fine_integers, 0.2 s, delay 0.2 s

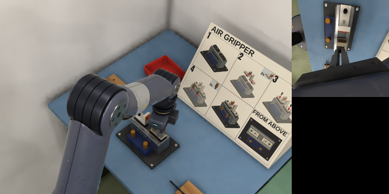R 523 18 903, -1 0 -100, 98 17 -1, 9. Base. Camera -84 -328 1915, 53 35 -77, 56 -83 1
52280,1843,90274,-20169,-24041,138,885,0,0,0

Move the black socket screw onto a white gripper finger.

52265,1837,90274,-7592,-30422,151,0,3,5,0
